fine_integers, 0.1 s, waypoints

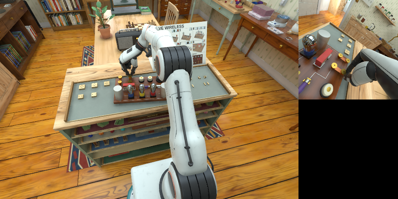R 750 100 59, 1 -1 -100, 15 99 0, 0, tips 21 58 176, 23 76 179, 9 62 96, -14 59 86, -31 57 78. Base. Camera 18 139 673, 62 -14 -77, -23 -97 0
75004,10007,5922,2419,31200,-73,0,2089,5771,17633,2330,7617,17893,893,6233,9615,-1406,5856,8573,-3066,5710,7779,0,0,0

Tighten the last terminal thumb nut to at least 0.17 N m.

74301,10228,5858,2292,31326,-47,0,2165,6204,17494,2404,7104,17718,893,6239,9535,-1416,5875,8582,-3012,5700,7795,9,3,6
